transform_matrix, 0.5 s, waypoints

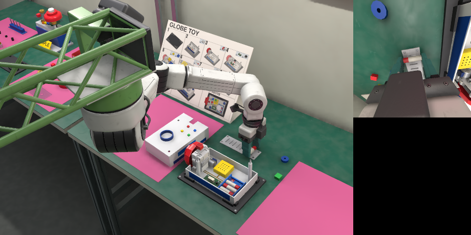R 823 38 23, 0 0 -100, -99 -16 0, 49. Base. Camera 25 -686 1068, 43 64 -64, 78 -62 -8
matrix: 0.165 -0.986 -0.001 0.823 -0.986 -0.165 0.002 0.038 -0.002 0.000 -1.000 0.023; gripper: 0.049
base: 0.000 0.000 0.000

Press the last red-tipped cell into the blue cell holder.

matrix: 0.176 -0.984 0.002 0.819 -0.984 -0.176 -0.002 0.040 0.002 -0.002 -1.000 0.056; gripper: 0.044
